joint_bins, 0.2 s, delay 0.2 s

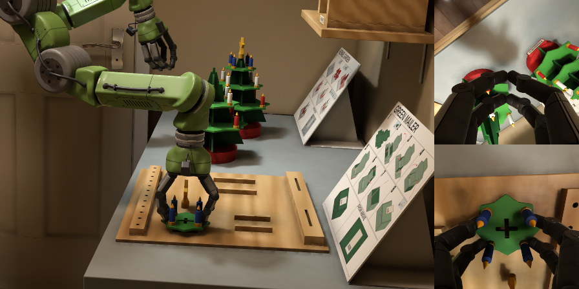R joints 44 7 16 70 142 114 -61, 387 -499 41, 0 0 -100, -93 36 0, 60, tips 18 -38 146, 18 39 147, -18 39 147, -18 -38 146. L joints 0 -26 68 74 144 111 -3, 542 198 236, 42 0 -91, 76 55 35, 0, tips 18 7 146, 18 -6 146, -18 -6 146, -18 7 146. Torso joints 831. Base. Camera -78 -1837 578, 35 90 -26, 93 -35 6

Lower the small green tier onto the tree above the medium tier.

128 128 128 128 128 128 128 82 128 130 128 128 123 127 128 123 127 128 135 127 128 128 128 128 128 128 128 0 128 128 128 128 128 128 128 128 128 128 128 128 128 128 128 128
